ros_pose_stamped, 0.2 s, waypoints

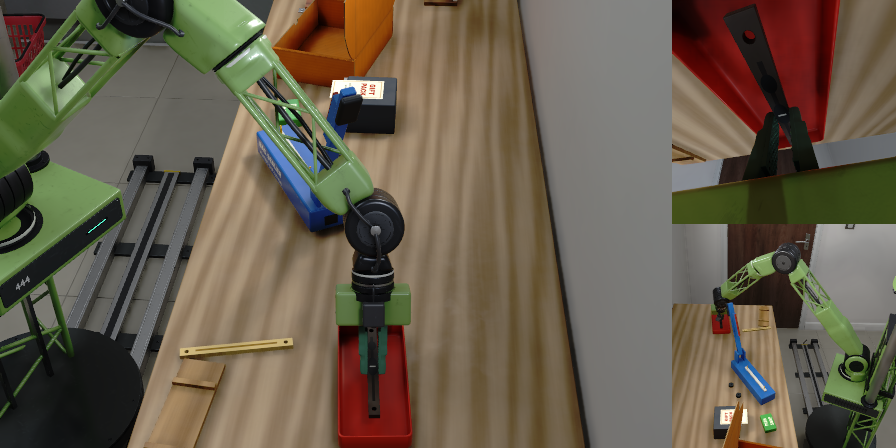R 930 -15 34, 21 -35 -91, 85 52 0, 15. Base. Camera 1395 -842 1088, -42 66 -62, 85 53 -2
pose: {position: {x: 0.9296, y: -0.0146, z: 0.0344}, orientation: {x: 0.477, y: 0.853, z: -0.104, w: 0.182}}
gripper: {position: 0.0153}
base: {forward: 0.0000, left: 0.0000, turn_left: 0.000}

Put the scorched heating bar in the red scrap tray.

pose: {position: {x: 0.9296, y: -0.0146, z: 0.0124}, orientation: {x: 0.474, y: 0.856, z: -0.099, w: 0.181}}
gripper: {position: 0.0087}
base: {forward: 0.0001, left: 0.0000, turn_left: -0.001}
